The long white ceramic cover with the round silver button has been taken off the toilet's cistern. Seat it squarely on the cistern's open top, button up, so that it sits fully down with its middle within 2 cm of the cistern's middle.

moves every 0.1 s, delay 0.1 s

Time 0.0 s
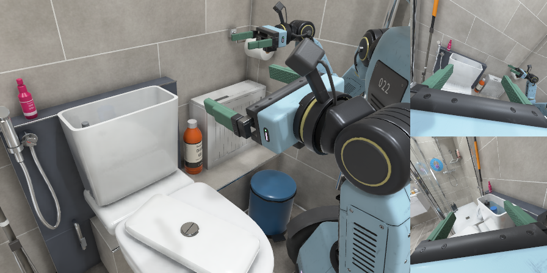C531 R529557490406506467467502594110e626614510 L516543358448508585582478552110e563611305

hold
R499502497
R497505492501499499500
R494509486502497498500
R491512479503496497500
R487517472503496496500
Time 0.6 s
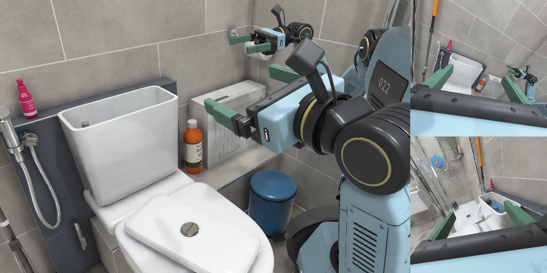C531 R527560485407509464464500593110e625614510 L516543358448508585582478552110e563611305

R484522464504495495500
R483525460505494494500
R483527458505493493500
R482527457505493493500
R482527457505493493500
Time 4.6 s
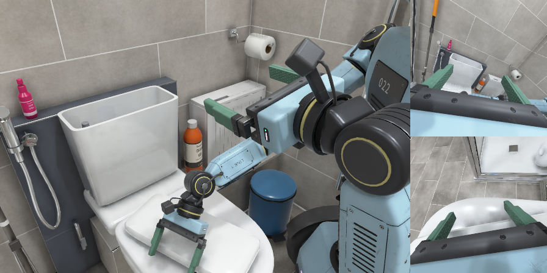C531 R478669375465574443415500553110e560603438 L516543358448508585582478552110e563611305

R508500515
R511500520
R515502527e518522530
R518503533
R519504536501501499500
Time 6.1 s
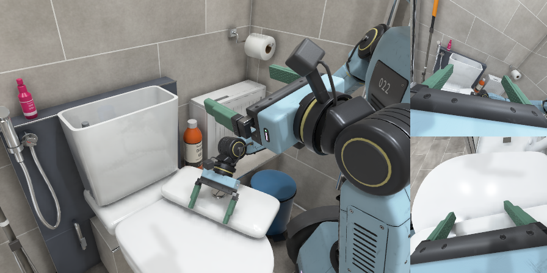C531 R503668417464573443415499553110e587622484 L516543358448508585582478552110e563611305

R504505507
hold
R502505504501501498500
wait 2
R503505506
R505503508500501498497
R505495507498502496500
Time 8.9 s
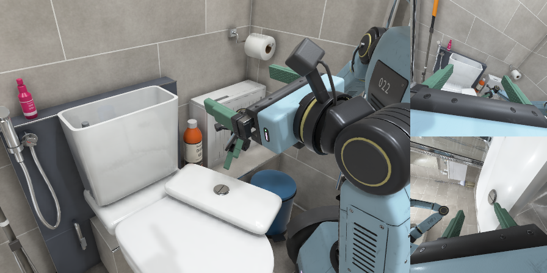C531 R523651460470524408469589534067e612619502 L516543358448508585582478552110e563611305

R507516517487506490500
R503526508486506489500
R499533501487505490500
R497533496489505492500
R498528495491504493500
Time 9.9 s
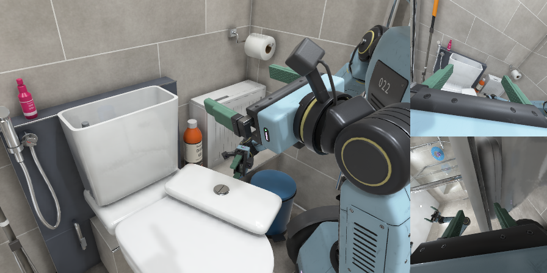C531 R525672467458500409499600500067e598623491 L516543358448508585582478552110e563611305

R500500500
hold
hold
R497500493
R493500486
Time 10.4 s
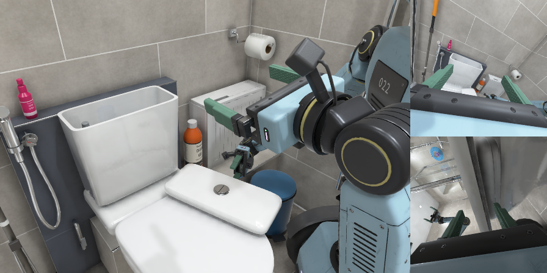C531 R525672467458500409500600500067e598623491 L516543358448508585582478552110e563611305

R490500479
R488500475500501500500
R489500475
R491501479
R493500486
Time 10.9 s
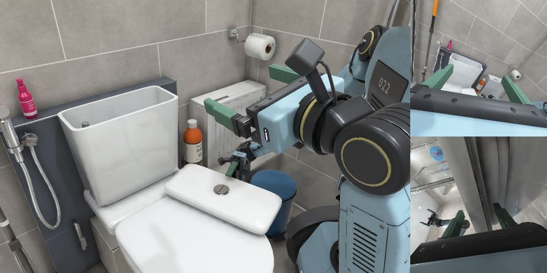C531 R520672456458500409500600500067e598625486 L516543358448508585582478552110e563611305

R496500491
R499500496
hold
hold
R500500500500500500460
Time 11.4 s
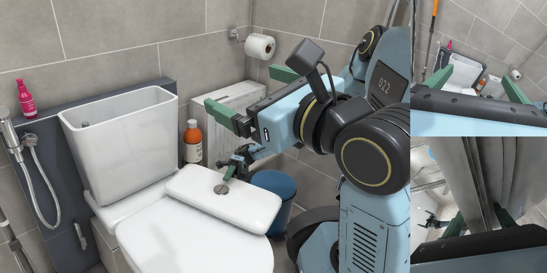C531 R518672451458500409500600500067e598626484 L516543358448508585582478552110e563611305

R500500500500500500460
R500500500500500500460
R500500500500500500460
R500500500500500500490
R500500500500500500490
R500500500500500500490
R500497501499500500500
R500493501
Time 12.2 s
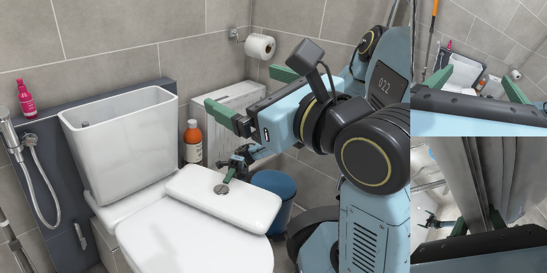C531 R518672451458500409500600500043e598626484 L516543358448508585582478552110e563611305

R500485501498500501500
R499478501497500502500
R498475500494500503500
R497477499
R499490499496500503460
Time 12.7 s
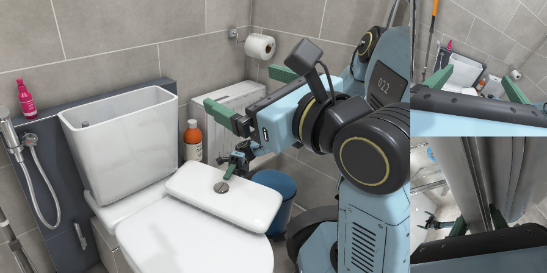C531 R518667452458500409500600500053e603626487 L516543358448508585582478552110e563611305

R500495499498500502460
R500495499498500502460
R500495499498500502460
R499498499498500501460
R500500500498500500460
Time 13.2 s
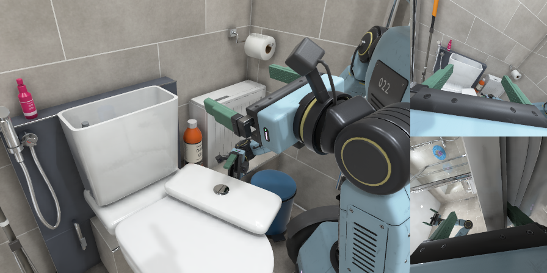C531 R518664451458497409498600498106e603626487 L516543358448508585582478552110e563611305

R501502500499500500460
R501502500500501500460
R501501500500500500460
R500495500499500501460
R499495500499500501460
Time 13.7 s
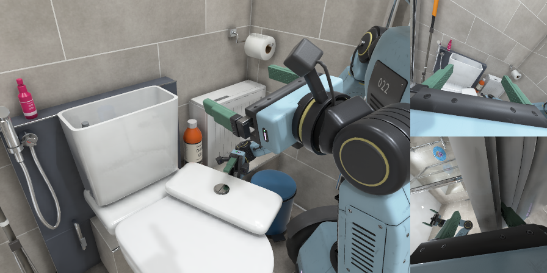C531 R518666451458497410499600498079e603627486 L515543358448508585582477552110e563611305

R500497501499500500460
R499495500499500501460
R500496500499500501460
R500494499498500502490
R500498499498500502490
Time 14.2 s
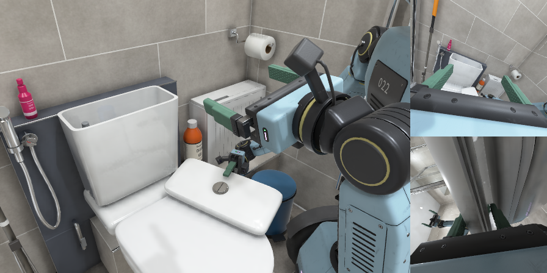C531 R518666451457499410500600499052e603627487 L515543358448508585582477552110e563611305

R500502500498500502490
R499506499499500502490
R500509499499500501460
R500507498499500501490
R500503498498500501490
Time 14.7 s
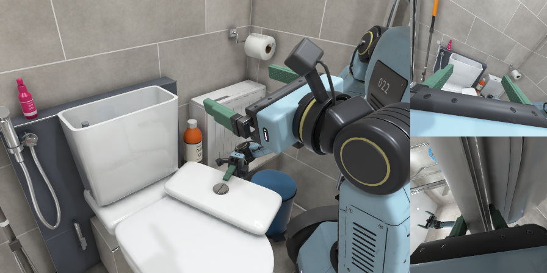C531 R518671452457502410501600502044e600626486 L515543358448508585582478552110e563611305

R500500499497500501490
R501499499498500500490
R500496499499500500490
R500492499498500500500
R500486499497500501500
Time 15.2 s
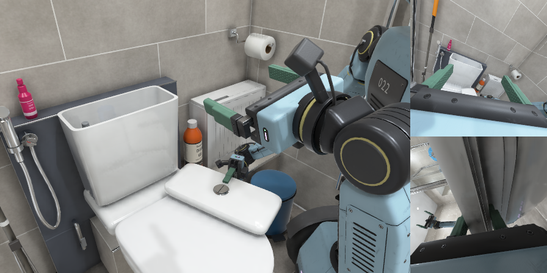C531 R518672451457501410500600501043e599626485 L516543358448508585582478552110e563611305

R500480500495500502500
R500478500493500504500e505503497
R500480500
R500487498494500503500
R500490499
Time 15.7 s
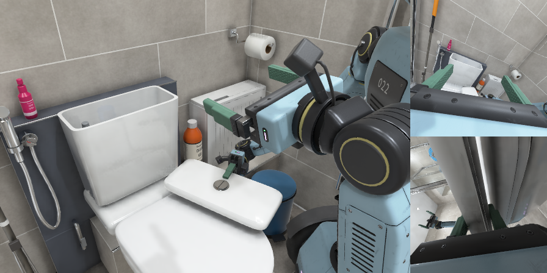C531 R518667451457501410500600502043e604627486 L515543358448508585582477552110e563611305

hold
hold
R499491497495502503500
R497488494494505504500
R496484491494508504500
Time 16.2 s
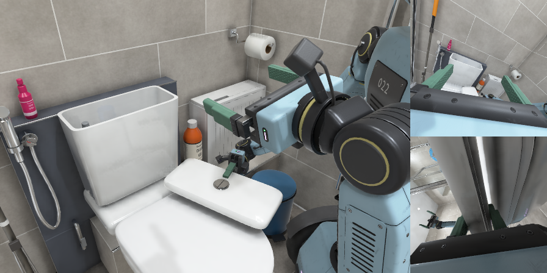C531 R518666451456501410500600501043e605627486 L515543358448508585582477552110e563611305

R495481489494510505500
R493474486493513506500
R492472483492515506500
R492472483492515507500
R493475483493514507500
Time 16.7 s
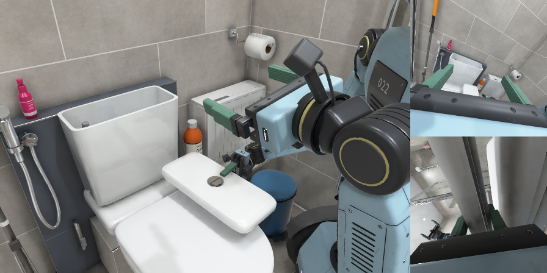C531 R514659445435496424496600499043e619632479 L515543358448508585582477552110e563611305

R492474483494514507500
R493473483494515507500
R493471483495515506500
R493469482496515505500
R493464482497514505500
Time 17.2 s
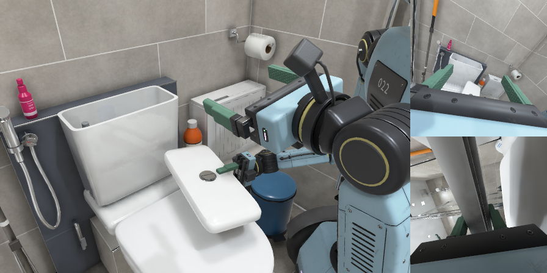C531 R510649437414491450491600497043e630634463 L515543358448508585582477552110e563611305

R493458484498513505500
R492451489499511504500
R491445494499508504500
R490441498499507505500e477499545
R489439499499505505500e470496534
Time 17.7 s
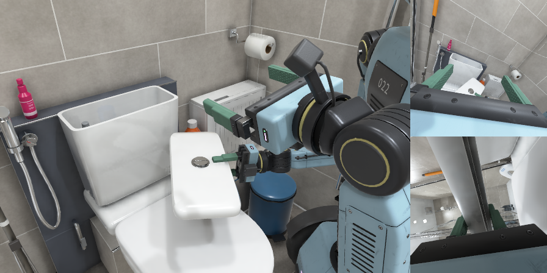C531 R506632431403494477494600499043e632634465 L515543358448508585582477552110e563611305

R488433498498506506500e468497515
R488429499497507508500e470500499
R489432501498508507500e470501491
R490436501499508506500e468500487
R487441503499510506500e465500479
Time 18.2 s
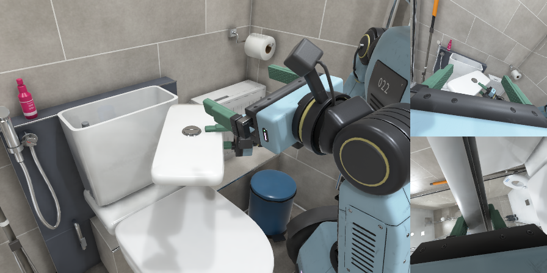C531 R501606431400500492500600501043e612631478 L515543358448508585582477552110e563611305

R482447506499512506500e463498472
R475460511499514505500e465495470
R468476515499516505500e470493473
R464488517500516504500
R464492518500515503500
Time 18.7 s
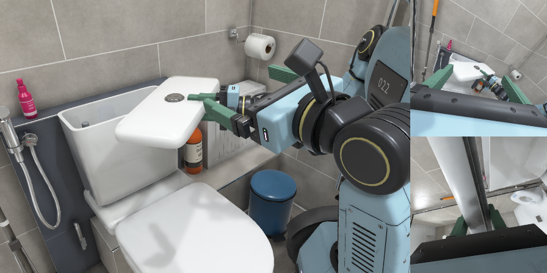C531 R489586436402503520503600499043e591629462 L515543358448508585582477552110e563611305

R465492518500515504500
R465493518501516505500
R465493517502516504500
R466492516502515503500
R466491517502514503500
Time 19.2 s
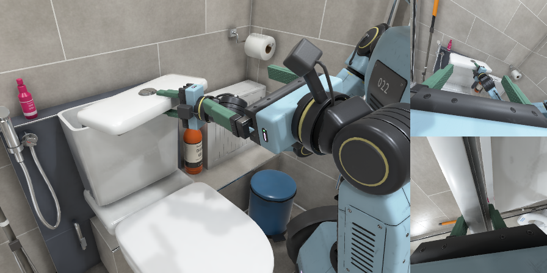C531 R468587446415508551506600495043e574619448 L515543358448508585582477552110e563611305

R466493520503512503500
R470496521503508503500
R477498521503504504500
R485497516503501504500
R491494512503500504500
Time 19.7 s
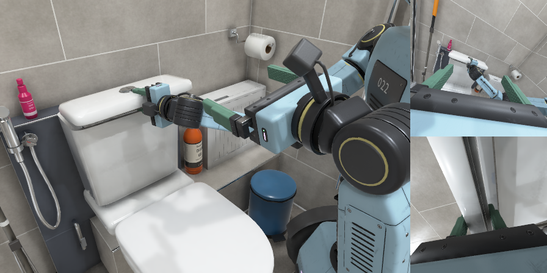C531 R451590457428513568509599491043e559603444 L515543358448508585582477552110e563611305

R496491507
hold
hold
hold
R501488500505500506500
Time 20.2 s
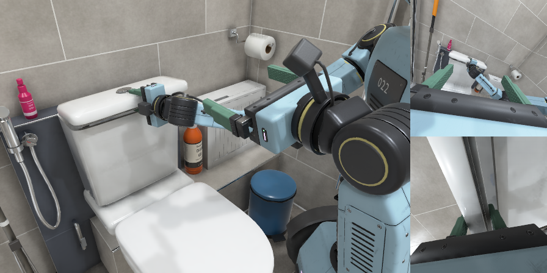C531 R448592461428514568510599490043e557602445 L515543358448508585582477552110e563611305

R501488501506500507500
R501488500506500507500
R501489500
hold
R502490500504501505500
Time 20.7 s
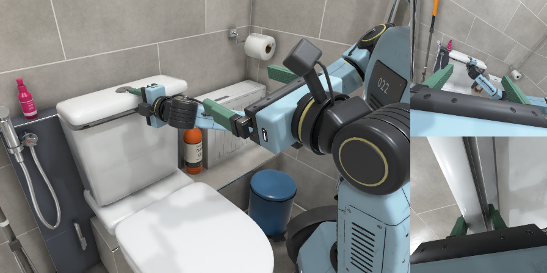C531 R448592461427511568507599492043e557602446 L515543358448508585582477552110e563611305

R503492500
R503494500504501505500
R502495500
R502495500
R502495500
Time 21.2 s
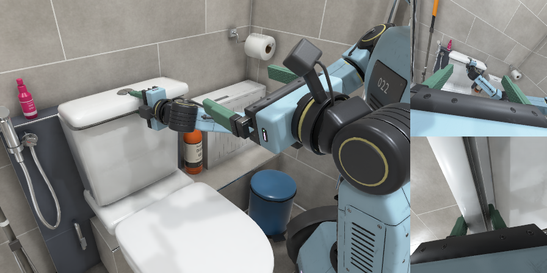C531 R448594461428510569507599492043e558603446 L515543358448508585582477552110e563611305

R502495500
R502495500
R501495500
R501495500
R501494500
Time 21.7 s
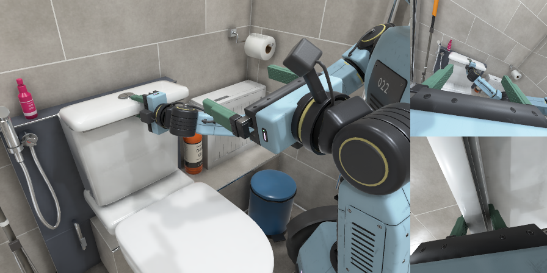C531 R448597461428510569507599492043e558603446 L515543358448508585582477552110e563611305

R502495500
R501496500
R501498500
R501499500
R501501500
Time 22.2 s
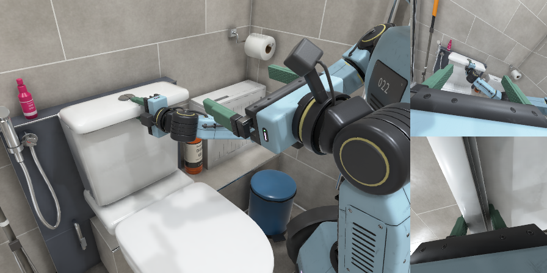C531 R448598461428507569504600494043e559604446 L515543358448508585582478552110e563611305

R501503500
R501496500503500503500
R501496500501500502500
hold
hold
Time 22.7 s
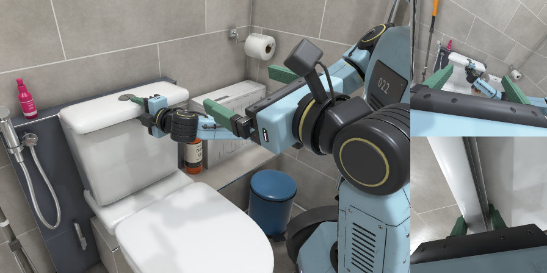C531 R448599461428507569504600494043e559604446 L515543358448508585582477552110e563611305

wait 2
R501496500503500503500
hold
R501496500503500503500
hold
R500499500499500499525
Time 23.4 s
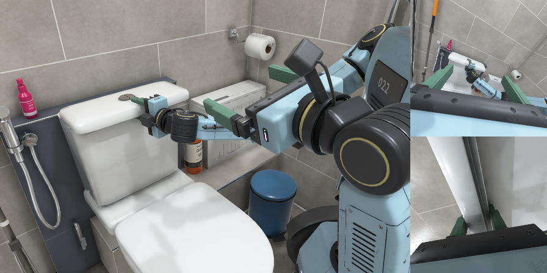C531 R448599461428506569503600495043e559604446 L515543358448508585582477552110e563611305

hold
R501503500
hold
R501502500
R504502496498501499500
